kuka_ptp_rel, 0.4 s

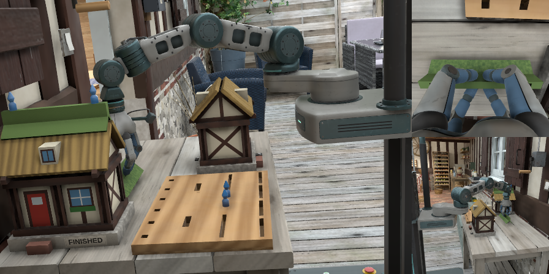R joints 29 -58 67 46 1 67 -15, 673 181 65, 1 0 -100, 72 69 1, 23, tips 0 -20 156, 20 0 157, 0 21 156, -21 0 157. Torso joints 585. Base. Camera 337 1417 460, 8 -96 -25, -99 -5 -10

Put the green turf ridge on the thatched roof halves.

PTP_REL {A1 -0.03, A2 0.02, A3 -0.61, A4 0.10, A5 0.01, A6 0.50, A7 0.00}
GRIP(7.9)
